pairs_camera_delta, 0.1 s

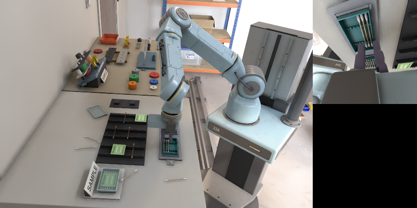R 45 120 914, -5 84 54, -100 -7 1, 16. Camera 639, 5 -84 -54

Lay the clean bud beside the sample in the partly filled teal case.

position x=-13 y=-6 z=-23 rotation rx=-1.0 ry=+4.9 rz=+3.5 grip=-8
